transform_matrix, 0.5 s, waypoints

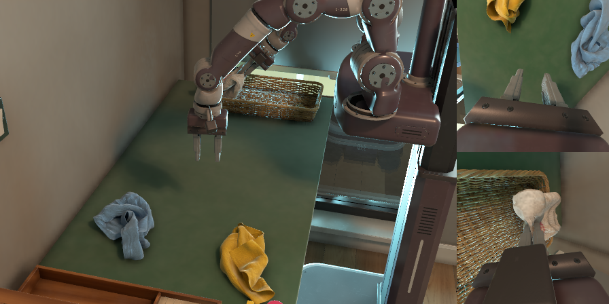R 501 -395 894, 65 14 -75, 75 1 66, 7. L 442 290 971, 0 0 -100, 99 17 0, 40. Base. Camera 117 1473 1744, 19 -83 -53, -97 -24 2
right matrix: -0.102 0.754 0.649 0.501 0.989 0.009 0.144 -0.395 0.103 0.657 -0.747 0.894; gripper: 0.007
left matrix: -0.171 0.985 -0.001 0.442 0.985 0.171 -0.001 0.290 -0.001 -0.001 -1.000 0.971; gripper: 0.040
base: 0.000 0.000 0.000

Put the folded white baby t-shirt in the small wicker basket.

right matrix: -0.082 0.774 0.628 0.462 0.992 0.004 0.124 -0.397 0.093 0.633 -0.768 0.863
left matrix: -0.171 0.985 -0.001 0.442 0.985 0.171 -0.002 0.290 -0.002 -0.001 -1.000 0.971
